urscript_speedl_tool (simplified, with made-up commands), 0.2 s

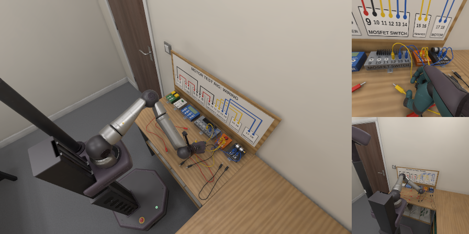R 77 1003 506, -9 87 48, 98 1 17, 10, tips 17 30 106, 18 65 108, 6 43 74, -10 40 66, -22 39 59. Base. Camera 1862, -6 80 60, 100 7 0

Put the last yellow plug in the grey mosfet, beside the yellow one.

speedl(in_tool([-0.002, 0.003, 0.002, 0.00, 0.00, 0.00]), a=5)
rq_move(229)
set_thumb([0.000, 0.000, 0.000])
set_index([0.000, 0.000, 0.000])
set_middle([0.000, 0.000, 0.000])
set_ring([0.000, 0.000, 0.000])
set_little([0.000, 0.000, 0.000])
set_base([0.000, 0.000, 0.00])
